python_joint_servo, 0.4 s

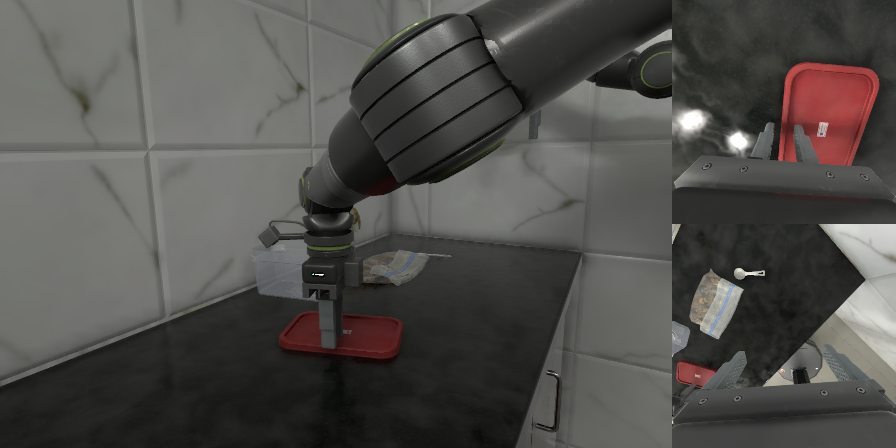R joints 80 -19 42 7 -116 37, 609 111 319, 0 0 -100, 0 -100 0, 110. L joints -16 62 92 63 -75 62, 312 576 30, 0 0 -100, 90 -43 0, 28. Torso joints 820. Camera -243 670 290, 97 -18 -17, -19 -98 -3
right.servo_j([1.402, -0.336, 0.741, 0.131, -2.030, 0.640])
right.gripper.move(0.110)
left.servo_j([-0.277, 1.090, 1.603, 1.094, -1.315, 1.082])
left.gripper.move(0.028)
torso.move(0.820)

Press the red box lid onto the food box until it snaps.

left.servo_j([-0.266, 1.057, 1.578, 1.065, -1.313, 1.061])
